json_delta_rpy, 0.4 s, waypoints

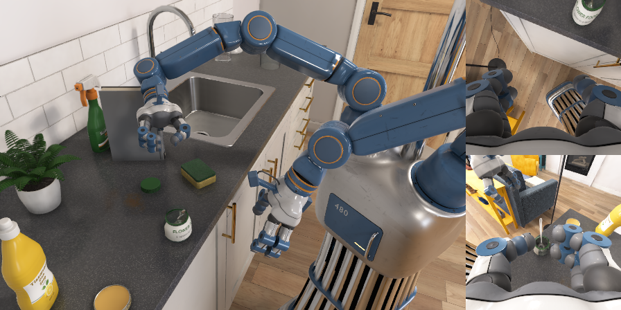R 597 -265 219, 25 89 -38, 96 -27 0, 20, tips 0 -22 108, 15 20 110, -15 21 109. L 529 23 153, 40 -25 -88, -53 -85 0, 81, tips 0 53 116, 15 -51 118, -15 -51 118. Camera 866 394 662, -47 -68 -57, -83 56 2

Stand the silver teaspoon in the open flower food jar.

{"done": true}
